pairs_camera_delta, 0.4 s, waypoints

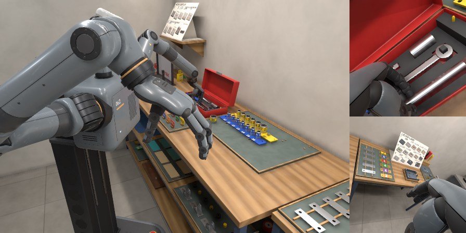R 2 48 497, 2 91 42, 97 9 -23, 96, tips 17 -13 122, 29 106 123, 6 107 125, -18 107 121. L 138 -97 1660, -24 92 29, -88 -9 -46, 10, tips 16 -35 123, 25 -61 125, 6 -61 123, -14 -43 56. Base. Camera 1453, -2 -91 -42

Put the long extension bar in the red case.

R: position x=-1 y=+1 z=-1 rotation rx=+0.0 ry=+0.0 rz=+0.0 | L: position x=+2 y=+1 z=+2 rotation rx=+0.1 ry=+0.1 rz=+0.0 grip=+3 thumb thumb_x=+0 thumb_y=+1 thumb_z=+0 index index_x=+0 index_y=-2 index_z=+0 middle middle_x=+0 middle_y=-2 middle_z=+0 ring ring_x=+0 ring_y=+0 ring_z=+0 | base forward=+0 left=+0 turn_left=+0.0
